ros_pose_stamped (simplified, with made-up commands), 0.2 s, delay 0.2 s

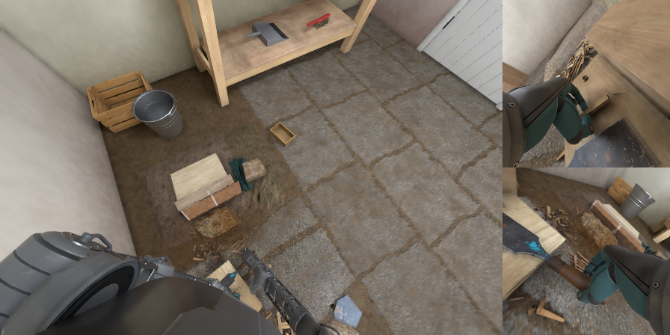R 80 -22 70, -3 -6 -100, 33 94 -7, 24, tips 15 23 125, 21 63 126, 4 63 125, -13 63 121. L -110 -23 68, 15 -8 -99, 39 92 -2, 2, tips 18 -34 106, 19 -57 108, 7 -45 63, -10 -43 55. Base. Camera 211 24 1155, 33 15 -93, 42 -91 0
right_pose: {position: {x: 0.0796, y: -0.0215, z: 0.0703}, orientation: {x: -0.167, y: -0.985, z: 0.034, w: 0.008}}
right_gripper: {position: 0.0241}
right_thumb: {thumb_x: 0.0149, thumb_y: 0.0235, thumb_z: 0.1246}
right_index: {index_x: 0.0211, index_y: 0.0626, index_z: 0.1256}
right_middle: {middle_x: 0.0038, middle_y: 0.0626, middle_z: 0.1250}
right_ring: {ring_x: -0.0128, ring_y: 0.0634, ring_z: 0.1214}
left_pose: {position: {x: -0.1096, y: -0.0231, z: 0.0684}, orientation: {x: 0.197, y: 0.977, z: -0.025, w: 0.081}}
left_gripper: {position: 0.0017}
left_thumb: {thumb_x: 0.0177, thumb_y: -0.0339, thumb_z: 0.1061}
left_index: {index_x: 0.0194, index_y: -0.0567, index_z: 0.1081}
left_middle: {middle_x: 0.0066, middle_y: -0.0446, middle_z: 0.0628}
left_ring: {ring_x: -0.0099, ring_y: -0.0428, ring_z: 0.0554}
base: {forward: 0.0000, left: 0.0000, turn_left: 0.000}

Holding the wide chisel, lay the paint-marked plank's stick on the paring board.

right_pose: {position: {x: 0.0796, y: -0.0215, z: 0.0707}, orientation: {x: -0.167, y: -0.985, z: 0.033, w: 0.008}}
right_gripper: {position: 0.0095}
right_thumb: {thumb_x: 0.0160, thumb_y: 0.0373, thumb_z: 0.1217}
right_index: {index_x: 0.0209, index_y: 0.0547, index_z: 0.1233}
right_middle: {middle_x: 0.0040, middle_y: 0.0596, middle_z: 0.1239}
right_ring: {ring_x: -0.0125, ring_y: 0.0619, ring_z: 0.1213}
left_pose: {position: {x: -0.1109, y: -0.0237, z: 0.0598}, orientation: {x: 0.197, y: 0.977, z: -0.025, w: 0.081}}
left_gripper: {position: 0.0000}
left_thumb: {thumb_x: 0.0177, thumb_y: -0.0359, thumb_z: 0.1056}
left_index: {index_x: 0.0194, index_y: -0.0527, index_z: 0.1061}
left_middle: {middle_x: 0.0066, middle_y: -0.0447, middle_z: 0.0627}
left_ring: {ring_x: -0.0099, ring_y: -0.0420, ring_z: 0.0560}
